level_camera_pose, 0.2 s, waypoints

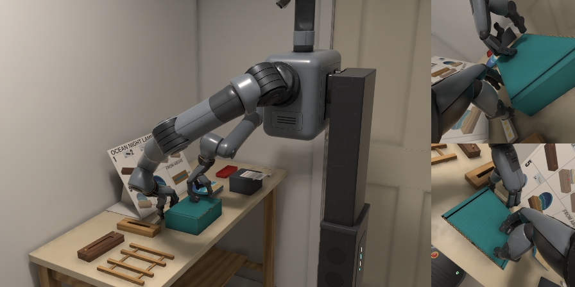R -60 669 1503, 33 94 -6, -88 33 34, 40, tips 17 19 123, 26 75 125, 6 77 124, -13 40 65. L -198 718 1489, 3 98 19, -52 18 -84, 57, tips 17 -10 124, 27 -84 125, 6 -83 125, -13 -40 67. Base. Camera 762, -1 29 96, 100 2 0
R485667626533594494412533534040t500500500i500500500m500500500r500500500 L450680622503598519448518416057t500500500i500500500m500500500r500500500 B500500500

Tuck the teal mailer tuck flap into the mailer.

R485668626522597498409522535046t500496501i500503500m500501500r500500502 L451680622503598519448518416057i500500499
